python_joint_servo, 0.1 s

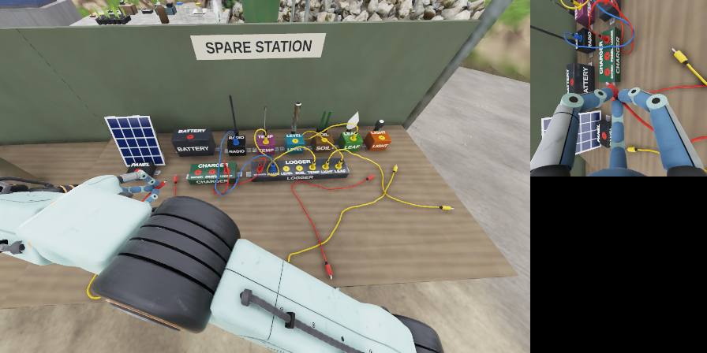R joints -72 49 53 -53 95 -62, 335 511 154, 56 -44 -70, -54 45 -71, 8, tips 0 -18 146, 9 3 144, -8 3 144. Torso joints 141. Base. Head -3 54. Camera 57 206 582, 58 -3 -81, -5 -100 0
arm.servo_j([-1.263, 0.851, 0.922, -0.917, 1.662, -1.087])
arm.gripper.move(0.008)
arm.move_thumb(0.000, -0.018, 0.146)
arm.move_index(0.009, 0.003, 0.144)
arm.move_middle(-0.008, 0.003, 0.144)
torso.move(0.141)
base.move(0.000, 0.000, 0.000)
head.move(-0.050, 0.949)

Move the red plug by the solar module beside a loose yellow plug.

arm.servo_j([-1.270, 0.825, 0.996, -0.818, 1.782, -0.870])
arm.gripper.move(0.000)
arm.move_index(0.001, 0.002, 0.140)
arm.move_middle(0.001, 0.002, 0.140)
head.move(-0.052, 0.947)
